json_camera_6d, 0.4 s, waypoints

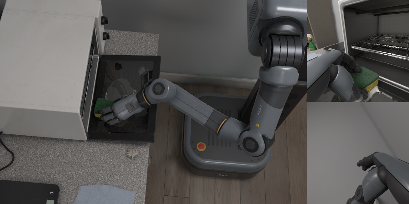R -75 -499 1268, -64 73 -23, -71 -68 -18, 96, tips 17 -13 122, 29 106 124, 6 107 125, -18 107 121. L -157 21 1513, -58 9 81, 65 -56 52, 45, tips 17 -16 124, 26 -76 124, 6 -79 125, -15 -72 121. Camera 2312, 4 -43 -90
{"right": {"position": [-0.075, -0.499, 1.268], "rotation": [0.283, -0.046, -0.958, -0.710, -0.681, -0.177], "gripper": 0.096, "thumb": [0.017, -0.013, 0.122], "index": [0.029, 0.106, 0.124], "middle": [0.006, 0.107, 0.125], "ring": [-0.018, 0.107, 0.121]}, "left": {"position": [-0.157, 0.021, 1.513], "rotation": [-0.499, -0.824, -0.267, 0.647, -0.559, 0.518], "gripper": 0.045, "thumb": [0.017, -0.016, 0.124], "index": [0.026, -0.076, 0.124], "middle": [0.006, -0.079, 0.125], "ring": [-0.015, -0.072, 0.121]}}

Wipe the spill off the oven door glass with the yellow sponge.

{"right": {"position": [-0.075, -0.500, 1.268], "rotation": [0.283, -0.046, -0.958, -0.710, -0.681, -0.177], "gripper": 0.096, "thumb": [0.017, -0.013, 0.122], "index": [0.029, 0.106, 0.124], "middle": [0.006, 0.107, 0.125], "ring": [-0.018, 0.107, 0.121]}, "left": {"position": [-0.156, 0.000, 1.524], "rotation": [-0.502, -0.822, -0.267, 0.644, -0.562, 0.519], "gripper": 0.024, "thumb": [0.017, -0.027, 0.123], "index": [0.026, -0.070, 0.124], "middle": [0.006, -0.073, 0.124], "ring": [-0.015, -0.070, 0.121]}}
